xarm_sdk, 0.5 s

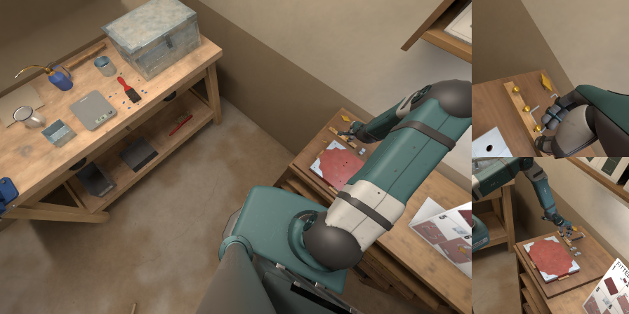R 615 -146 68, -2 -14 -99, 100 -8 -1, 20, tips 15 29 125, 24 65 125, 7 64 125. Camera -10 196 907, 33 15 -93, 41 -91 0
arm.set_servo_cartesian([614.6, -146.1, 67.9, -179.3, 8.3, 85.8])
arm.set_gripper_position(181)
arm.move_thumb(15.2, 29.1, 124.5)
arm.move_index(23.8, 64.7, 125.2)
arm.move_middle(6.9, 64.4, 125.4)

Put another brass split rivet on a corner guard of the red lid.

arm.set_servo_cartesian([616.7, -144.2, 51.2, -179.3, 8.4, 86.2])
arm.move_thumb(14.6, 29.2, 124.4)
arm.move_index(23.4, 65.0, 125.0)
arm.move_middle(6.9, 64.5, 125.4)
